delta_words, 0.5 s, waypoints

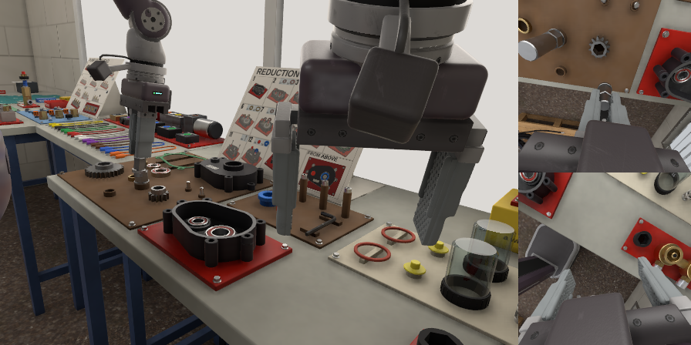R 75 111 251, 3 95 30, 99 0 -10, 94. L -214 167 653, -12 99 -7, 67 2 -74, 16. Base. Camera 1168, 1 30 95, 100 -3 0

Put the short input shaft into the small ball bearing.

R right 0 L right 102 down 6 near 84 tipaway 3 cw 2 tipright 6 close 16 B500500500
